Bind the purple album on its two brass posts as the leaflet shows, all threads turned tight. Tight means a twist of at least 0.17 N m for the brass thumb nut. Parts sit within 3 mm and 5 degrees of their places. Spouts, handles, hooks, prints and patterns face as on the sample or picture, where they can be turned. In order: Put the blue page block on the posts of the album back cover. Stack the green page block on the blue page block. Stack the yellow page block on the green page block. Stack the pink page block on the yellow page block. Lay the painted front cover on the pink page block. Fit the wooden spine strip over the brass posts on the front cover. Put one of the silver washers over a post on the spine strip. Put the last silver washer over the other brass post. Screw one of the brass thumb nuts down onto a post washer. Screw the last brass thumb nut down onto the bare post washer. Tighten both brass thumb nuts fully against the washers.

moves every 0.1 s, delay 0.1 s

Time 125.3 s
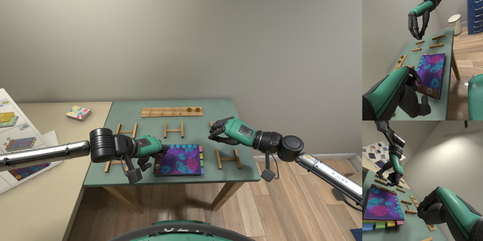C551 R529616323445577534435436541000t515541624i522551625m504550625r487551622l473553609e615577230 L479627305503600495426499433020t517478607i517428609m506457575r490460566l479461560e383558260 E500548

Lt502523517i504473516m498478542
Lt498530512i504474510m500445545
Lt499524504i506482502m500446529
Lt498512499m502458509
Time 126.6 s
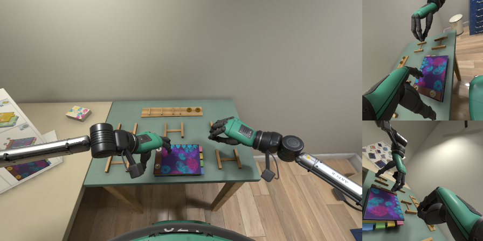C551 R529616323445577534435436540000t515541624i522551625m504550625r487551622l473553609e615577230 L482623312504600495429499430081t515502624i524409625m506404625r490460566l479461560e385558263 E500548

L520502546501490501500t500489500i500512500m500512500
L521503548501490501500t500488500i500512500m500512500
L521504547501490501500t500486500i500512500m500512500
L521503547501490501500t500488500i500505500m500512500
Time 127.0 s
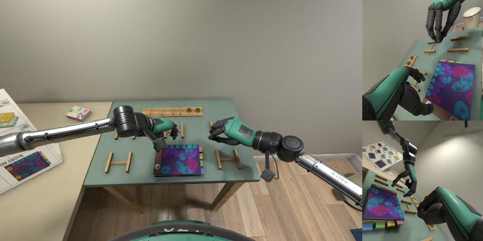C551 R529616323445577534435436541000t515541624i522551625m504550625r487551622l473553609e615578229 L491625331503600496440498420052t515488624i524423625m506419625r490460566l479461560e397563275 E500548

L520503547501489501500t500490500i500505500m500505500
L521504548502489501500t500497500m500505500e536506525
L521504548502489501500t500497500m500503500
L521504548502490501500t500499500m500502500
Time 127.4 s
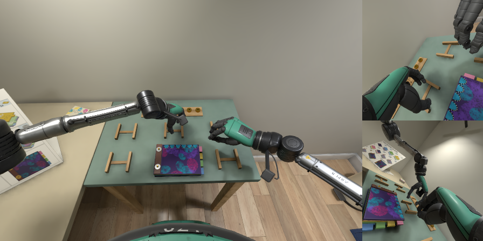C551 R529616323445577534435436541000t515541624i522551625m504550625r487551622l473553609e615577230 L498626348502600497451498413041t515482624i524426625m506425625r490460566l479461560e412566286 E500548

L520503548502490501500t500494499i500503499m500503499r500500498l500499498
L520503547502490501500t500499500i500501500m500501500r499500500l500499500
L520504546502490501500t500496500i500502500m500503500r500500499l500500499
L519504544502490501500t500501500i500498500m501500500r500500501l500500501
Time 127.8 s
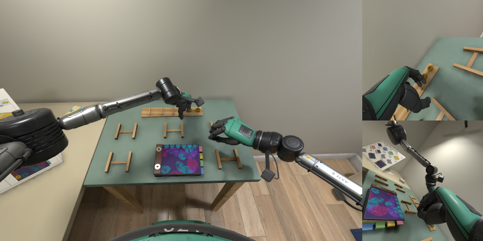C551 R529616323446577534435436541000t515541624i522551625m504550625r487551622l473553609e615577230 L508628370501600498465499406035t515478624i524428625m506428625r490460565l479461559e431566293 E500548

L515502536502492501500t500501500
L510502525502494501500i500498500m500499500l500500501
L504501513
hold
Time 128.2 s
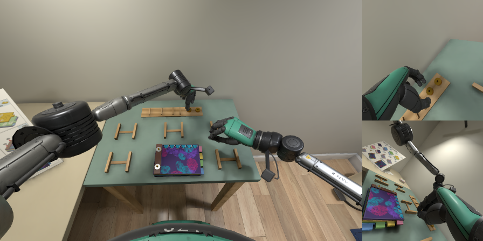C551 R529616323445577534435436541000t515541624i522551625m504550625r487551622l473553609e615577229 L512628379500600499472499404038t515480624i524426625m506427625r490460566l478461560e445565295 E500548

hold
L500500500
hold
hold
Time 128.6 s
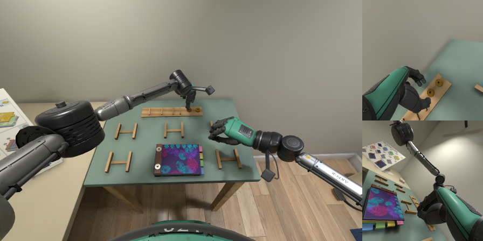C551 R529616323445577534435436541000t515541624i522551625m504550625r487551622l473553609e615577229 L512628379500600500472500404038t515480624i524426625m506427625r490460566l478461560e446565295 E500548

hold
hold
L499507500
L499514501
L500518500e507503499
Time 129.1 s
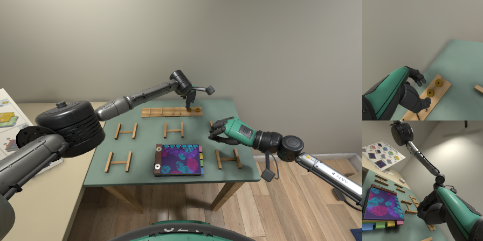C551 R529616323445577534435436541000t515541624i522551625m504550625r487551622l473553609e615577230 L512630379500600500472500404038t515480624i524426625m506427625r490460566l478461560e447566295 E500548

L500516500
L500513500
L500510500
hold
